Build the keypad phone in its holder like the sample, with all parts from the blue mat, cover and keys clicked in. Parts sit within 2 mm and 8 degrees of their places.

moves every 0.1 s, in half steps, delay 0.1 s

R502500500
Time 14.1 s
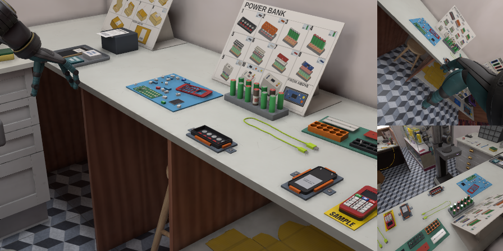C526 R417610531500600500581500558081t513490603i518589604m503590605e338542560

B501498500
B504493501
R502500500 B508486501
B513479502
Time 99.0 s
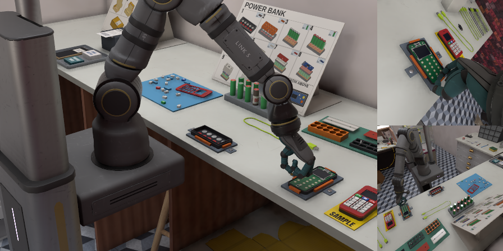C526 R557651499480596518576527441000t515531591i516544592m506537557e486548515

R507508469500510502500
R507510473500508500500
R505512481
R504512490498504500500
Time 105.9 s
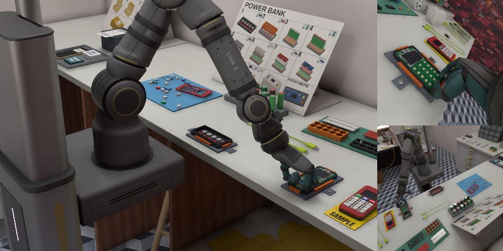C526 R561656495512598516576501436007t515525591i515553592m506536560e489550526

R500496500491500507500t500501499
R500494502484500511500
R500492502479500515500
R500492502481500515500
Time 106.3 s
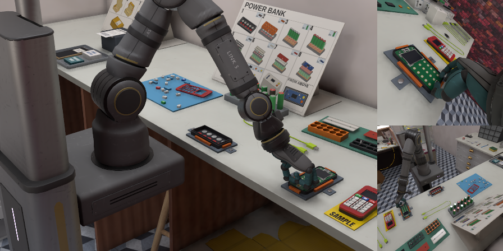C526 R561656495510599512577500436006t514526590i515553591m506536562e489551528

hold
hold
hold
Rt500504500i500495500
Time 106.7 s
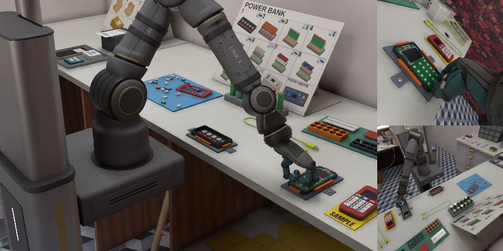C526 R560655495503600504577500436006t514526590i515553591m506536562e488552533

hold
hold
Rt500503500i500495500
Ri501495500
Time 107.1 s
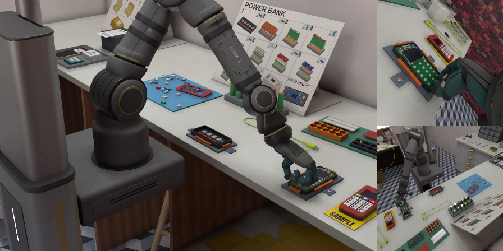C526 R560655495503600504577500436000t515530590i515548592m506536562e489552533

Rt500503500i501495500
Rt500503500
Rt500504500
Rt500504500
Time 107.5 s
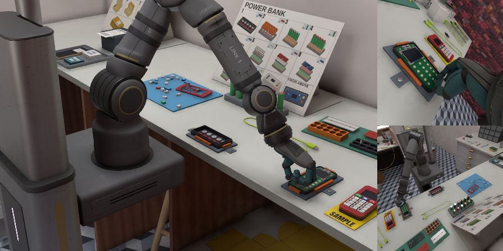C526 R560655495503600504577500436000t515532591i516543592m506536562e489552533

R500502500t500500499i500498499
R500504500t500502498i500496498m500500499
R500506500m500500498
R502506500t501502499m500500497
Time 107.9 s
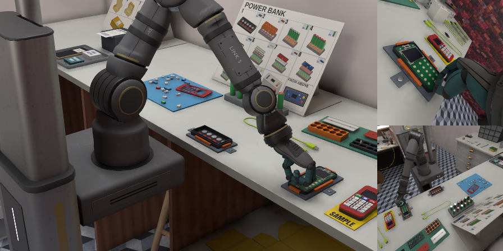C526 R560655495503600504577500436000t514533590i516543592m506536562e489552533

R502506500
Rm500500498
hold
R500502502m500500499
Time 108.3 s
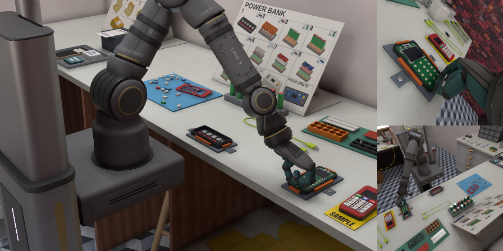C526 R560656495503600504577500436000t515533590i516542592m506536559e489552533

Rt501505498i501495497
Rt501508496i502493495m500500498
Rm500500497
hold
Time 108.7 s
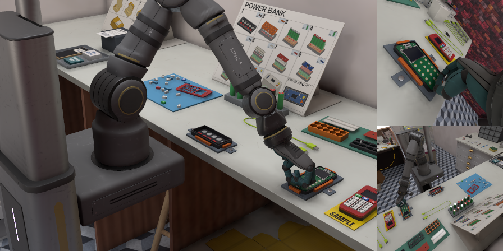C526 R560656495503600504577500436000t515533590i516542591m506536557e489553533

Rm500500498
Rm500501498
R500498500
R500494500
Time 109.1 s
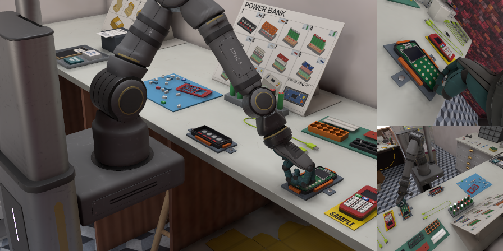C526 R560656495503600504577500436000t515534590i516542591m506537554e489553533

R499488496503500496500t501506497i501495497
R494484487510500491500t500501499i500501499m500500502
R489482480516500487500t500495500i499508500m500499506
R486482475521500483500t500493501i499510501m500499505
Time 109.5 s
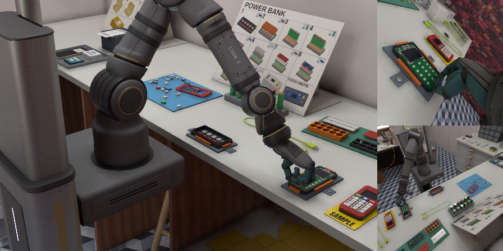C526 R560654494506600506576500436000t514533590i516543591m506537555e488551532

R488482478519500485500t500494501i499508501
Rm499500502
Rm499500504
hold
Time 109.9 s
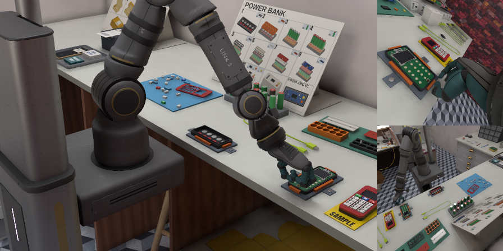C526 R558652491513598515576500436005t514527591i515552592m505536560e485548522

Rm500500502
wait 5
R502492500
R500486500
R500486500
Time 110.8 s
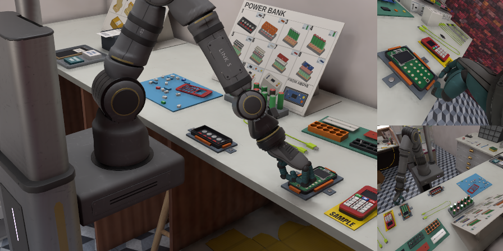C526 R558652491513598516576500436005t514527591i515552592m505536562e484547522

hold
hold
R502498500
hold
hold
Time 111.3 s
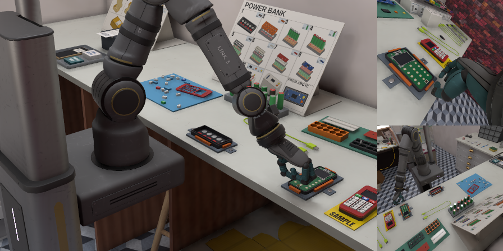C526 R558650491513598516577500436005t514527591i515552592m505536562e483547521

hold
Rt500497503i499504505m500500504
Rt500487511i498515512m499504519
Rt500477513i500527512m498523536
Rt501470509i502527507m499544537
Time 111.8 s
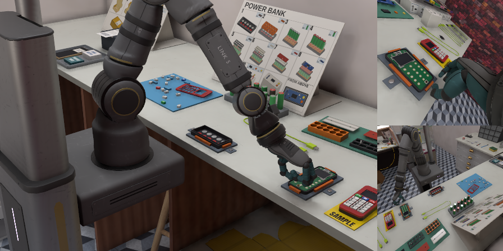C526 R558650491513598516576500436018t514519598i513563602m504537575e483547521

Rt499476503i503519501m499544523
Rt498486499i503509499m500532507
Rt498494499i502504499m500516500
Rt499497499
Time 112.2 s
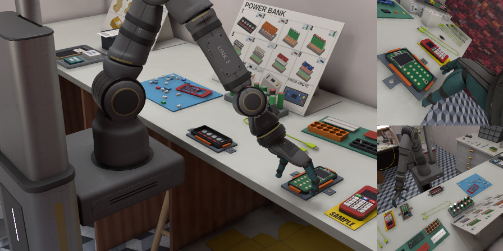C526 R558650491513598516576500436081t513492604i517588605m503585606e483547521

hold
Rt500503501i500497501m500498500
R500492500t500509501i500491501m500491500
R500484500t500515501i500488501m500488500
R500470500t500513500i501489500m500489500
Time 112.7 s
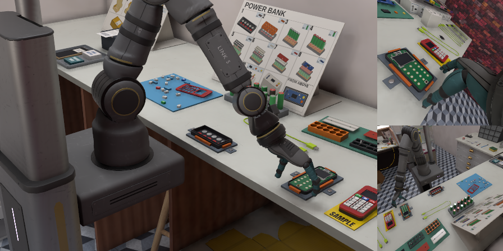C526 R558650491513598516576500436079t513493604i517585606m503586605e482547521

R502458502t500510500i501491500m500489500
R502446511500496500500t500503500i500498500m500497500
R504440525500492500500t500503500m500499500
R506440548498486500500t500501500i500501500m500499500
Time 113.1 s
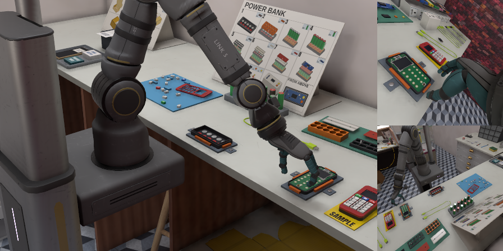C526 R558644492513598516577500436053t513507605i518573606m504573605e478545519

R510446573498478502500t500506500i500497500m500497500
R512458599495470503500t500501500i500499500m500498500
R515470618495464503500t500501500i500501500
R512484630495460503500t500505500i500497500m500497500
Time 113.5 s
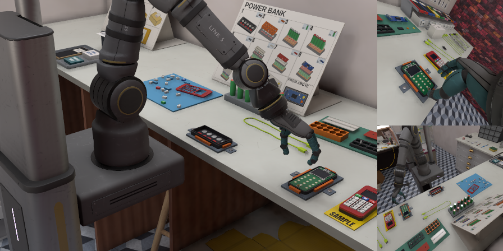C526 R559636501511598516583500444049t513510605i518572606m504571605e470543517

R511492636495458503500t500499500i500497500m500499500
R507498639495458503500
R503500640496458501500
R496500641496458501500
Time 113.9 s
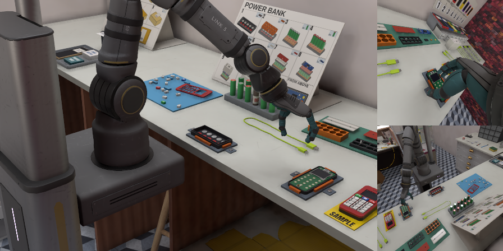C526 R561634521506599515593500463047t513510605i518570606m504570606e469543519

R490500640496456501500
R484500641496456501500
R478498640496456501500
R470500641496458501500
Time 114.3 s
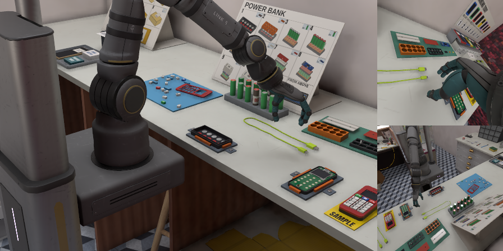C526 R560634542502599513599500485048t513509605i518570606m504570605e470543523

R464500640496458499500
R454500640496458499500
R448500641496458499500
R440500640496458499500
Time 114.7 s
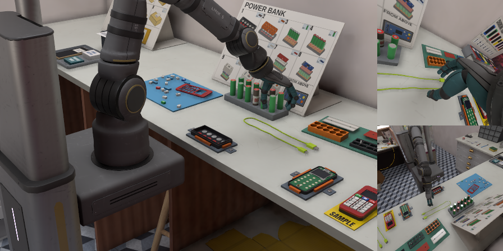C526 R555634564500599510600500507048t513509605i518570606m504570605e471544527

R432500641496458499500
R424500639496456499500
R417500640496456499500
R409500641496456499500
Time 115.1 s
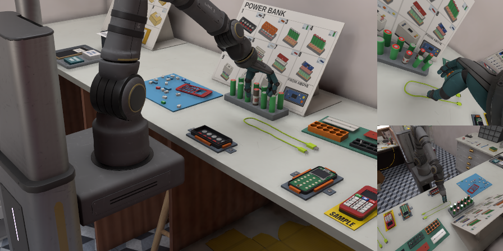C526 R545634586498600507596500530048t513509605i518570606m504570605e470545531

R403500642496458497500
R397500641496458497500
R393500640496458497500
R387502639496458497500
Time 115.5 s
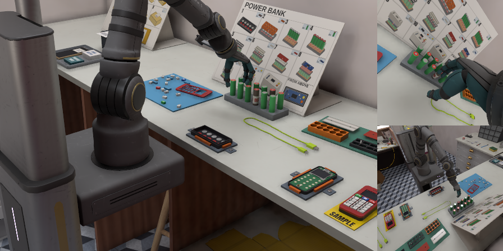C526 R531634608498600504586500551048t513509605i518570606m504570605e469546537

R385506639496458497500
R389516631496460497500
R396528620498464498500
R415542597498470498500e500538561
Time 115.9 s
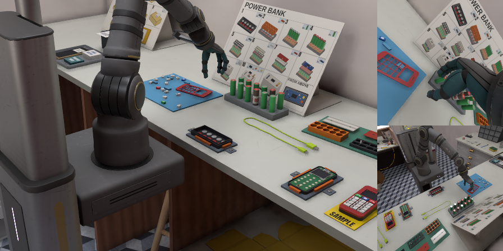C526 R513635629499600501573500569048t513509605i518570606m504570605e468550546

R435552572500478498500
R460554544500486498500
R480554523
R492544509
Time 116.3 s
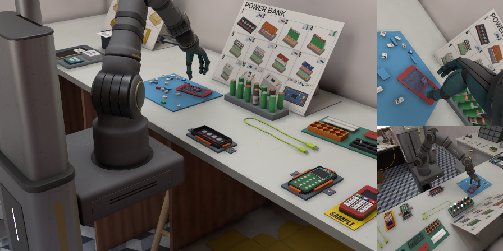C526 R502642642500600500563500578048t513509605i518570606m504570605e467556555

R500534502
R502520500
hold
hold
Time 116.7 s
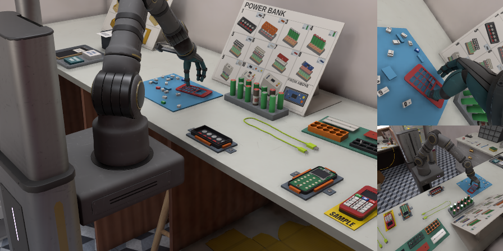C526 R501648644501600500562500579048t513509605i518570606m504570605e466558558

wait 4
R501498496
hold
hold
hold
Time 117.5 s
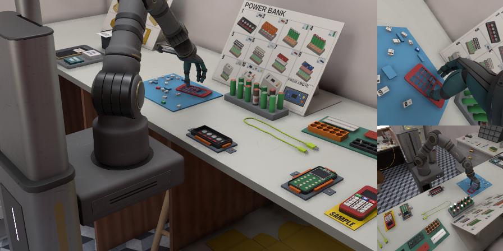C526 R501648644501600500562500579048t513509605i518570606m504570605e466558559

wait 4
R504510499
R504520499500500502500
R504526499
R504522499
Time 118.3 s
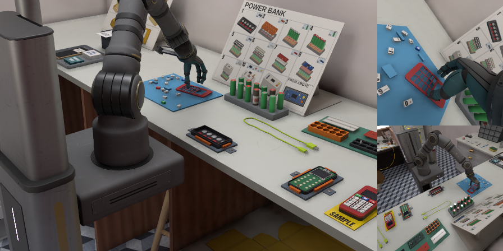C526 R501650643500600500562500579048t513509605i518570606m504570605e466559559

R502516498
R502512498
R500510498
R500508500
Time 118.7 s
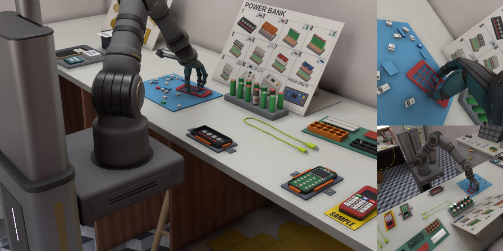C526 R501653643500600500562500579048t513509605i518570606m504570605e466560560

hold
R500504500
hold
R502502498
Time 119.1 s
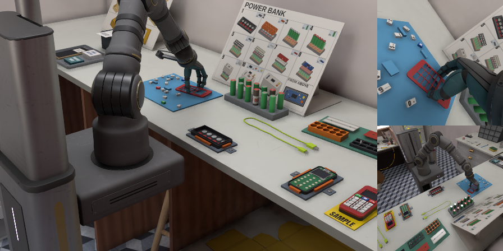C526 R501654644500600500562500579049t513509605i518570606m504570605e466561561

hold
Rt500504500i500501500m500495500
hold
Rt500504500m500500499
Rt500504500i500501500m500501500
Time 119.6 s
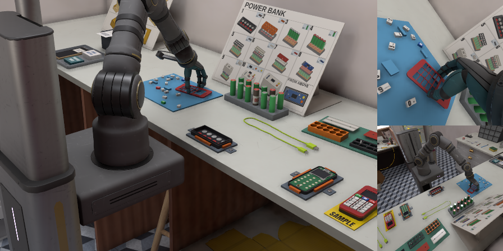C526 R501654643500600500562500579047t513510605i518571606m504569606e466561561

Rt500504500
Rt500504500
Rt500504500i500501500
hold
Rt500504500
Rt500502500i500499500m500498500
Rt500507499i500496500m500497499
Rt501511498i500493499m500496499
hold
Rt501512498m500495499
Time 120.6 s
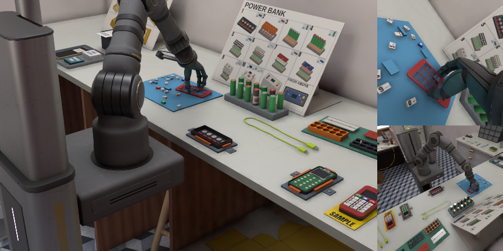C526 R501654643500600500562500579045t513512605i518570605m504570605e466561561

Rt501513498i500495500
hold
R502498500
hold
R502496498
hold
R500496498
hold
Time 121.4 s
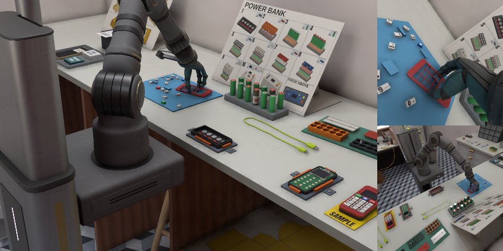C526 R501654643500600500562500579045t513512604i518570605m504570605e466561561

R500496500
hold
hold
R502498498
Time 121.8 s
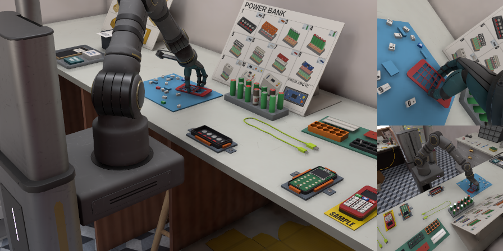C526 R501653643500600500562500579045t513512604i518570605m504570605e466561561

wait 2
R502500498t500506500i500497500m500497500
R500502498t501500500i500499500m500499500
Rt500499500i500501500m500501500
Rt500499500i500502500m500502500
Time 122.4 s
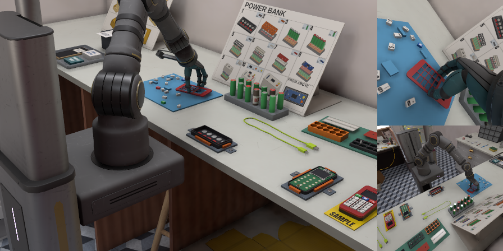C526 R501653643500600500562500579046t513511605i518570605m504570605e466561561

R502496498
R502490498t500497500i500501500m500501500
R502486498t500498500i500499500m500499500
R502484500
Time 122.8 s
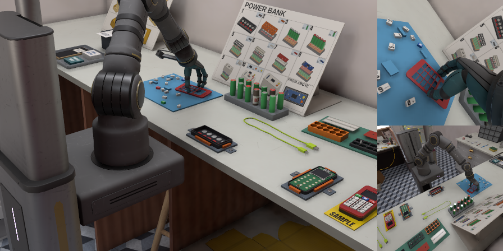C526 R501653643500600500562500579049t513510605i518571605m504571605e466560561

R502480500
R502476500
R502478498
R502482498
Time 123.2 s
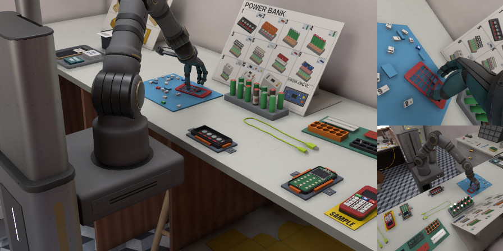C526 R501650643500600500562500579049t513509605i518571605m504570605e467559560

R500488498
hold
hold
hold
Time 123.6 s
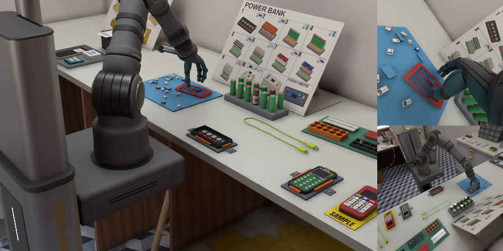C526 R501648643500600500562500579049t513509605i518571605m504570605e467558558

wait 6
R500510498500502500500
R500520498
R500524498502504500500
R500522498
R500516498
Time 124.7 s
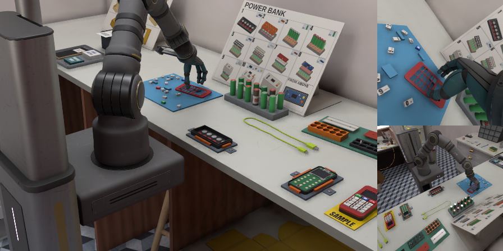C526 R501651643500600500562500578049t513509605i518571605m504570605e466559560

R500514498500500500500
R502510498
R502508498
hold
